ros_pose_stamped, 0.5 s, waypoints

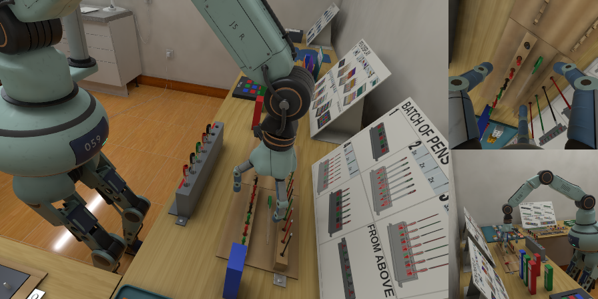R 575 -74 851, 0 1 -100, 100 -1 0, 112, tips 0 -64 146, 55 32 147, -55 32 147. Base. Camera 548 -459 1270, -15 77 -62, 97 24 6
pose: {position: {x: 0.5755, y: -0.0742, z: 0.8514}, orientation: {x: -0.710, y: -0.705, z: -0.003, w: 0.001}}
gripper: {position: 0.1115}
thumb: {thumb_x: 0.0000, thumb_y: -0.0639, thumb_z: 0.1463}
index: {index_x: 0.0551, index_y: 0.0318, index_z: 0.1471}
middle: {middle_x: -0.0552, middle_y: 0.0319, middle_z: 0.1469}
base: {forward: 0.0000, left: 0.0000, turn_left: 0.000}

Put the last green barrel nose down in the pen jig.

pose: {position: {x: 0.5747, y: -0.0844, z: 0.8328}, orientation: {x: -0.725, y: -0.688, z: -0.002, w: -0.001}}
gripper: {position: 0.1122}
thumb: {thumb_x: 0.0000, thumb_y: -0.0640, thumb_z: 0.1463}
index: {index_x: 0.0555, index_y: 0.0320, index_z: 0.1470}
middle: {middle_x: -0.0556, middle_y: 0.0321, middle_z: 0.1469}
